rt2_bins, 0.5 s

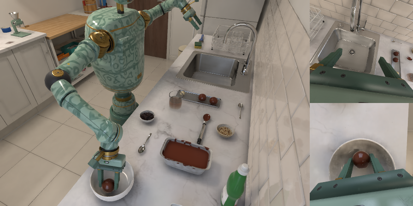R 382 -702 36, 11 -40 -91, -97 -24 -1, 49. L 417 381 330, 71 6 -70, 8 -100 0, 110. Base. Camera 687 -973 716, -31 72 -62, 91 40 0

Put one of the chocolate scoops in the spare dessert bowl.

0 128 128 118 128 128 128 128 128 128 128 128 128 128 0 128 128 128
